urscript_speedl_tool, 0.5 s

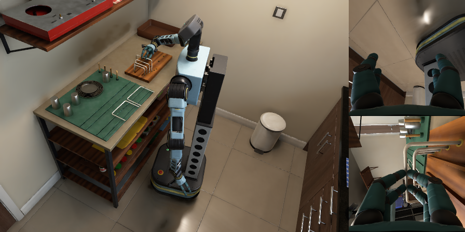R -123 1155 1735, -42 17 -89, 12 98 13, 0, tips 18 -9 130, 19 8 131, -19 8 131, -19 -8 131. L 215 1647 914, 32 95 -2, -53 19 82, 112, tips 19 66 131, 19 -66 131, -19 -66 131, -19 66 131. Base. Camera 2128, 7 72 69, 100 -10 0

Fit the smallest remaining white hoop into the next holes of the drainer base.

speedl(in_tool([0.000, 0.004, -0.001, 0.00, 0.00, 0.00]), a=5) # right
rq_move(255) # right
set_thumb([0.000, 0.000, 0.000]) # right
set_index([0.000, 0.000, 0.000]) # right
set_middle([0.000, 0.000, 0.000]) # right
set_ring([0.000, 0.000, 0.000]) # right
speedl(in_tool([0.000, 0.000, 0.000, 0.00, 0.00, 0.00]), a=5) # left
rq_move(0) # left
set_thumb([0.000, 0.000, 0.000]) # left
set_index([0.000, 0.000, 0.000]) # left
set_middle([0.000, 0.000, 0.000]) # left
set_ring([0.000, 0.000, 0.000]) # left
set_base([0.000, 0.000, 0.000])
